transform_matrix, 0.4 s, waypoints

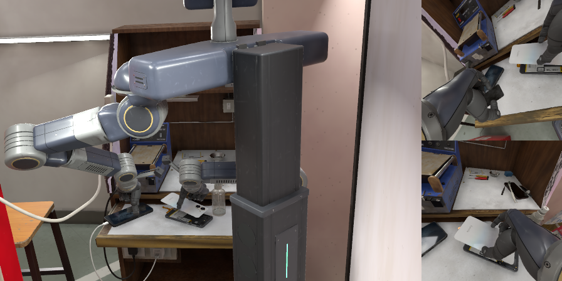R 342 -60 812, 43 16 -89, 35 -94 0, 35, tips 15 12 124, 15 81 125, 6 45 63, -10 42 57, -22 42 51. L 390 103 822, 1 -1 -100, -87 50 -1, 16, tips 17 -23 107, 18 -65 108, 7 -44 66, -10 -41 59, -22 -41 53. Camera -769 680 1524, 74 -58 -35, -63 -78 -5
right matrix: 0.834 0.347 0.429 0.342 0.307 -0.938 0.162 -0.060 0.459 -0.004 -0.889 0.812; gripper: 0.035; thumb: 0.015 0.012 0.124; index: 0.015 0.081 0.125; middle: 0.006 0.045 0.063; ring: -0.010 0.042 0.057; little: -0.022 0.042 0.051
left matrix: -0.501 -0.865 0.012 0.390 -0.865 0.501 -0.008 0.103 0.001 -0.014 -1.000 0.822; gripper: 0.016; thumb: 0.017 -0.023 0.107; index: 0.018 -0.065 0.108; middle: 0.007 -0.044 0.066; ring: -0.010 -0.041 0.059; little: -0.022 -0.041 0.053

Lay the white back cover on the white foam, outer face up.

right matrix: 0.877 0.227 0.424 0.399 0.203 -0.974 0.101 -0.084 0.436 -0.002 -0.900 0.840; gripper: 0.021; thumb: 0.015 0.018 0.124; index: 0.015 0.075 0.125; ring: -0.011 0.042 0.057; little: -0.021 0.042 0.052
left matrix: -0.501 -0.865 0.011 0.391 -0.865 0.501 -0.008 0.103 0.001 -0.014 -1.000 0.822; gripper: 0.014; thumb: 0.018 -0.024 0.106; index: 0.018 -0.062 0.107; little: -0.021 -0.040 0.054
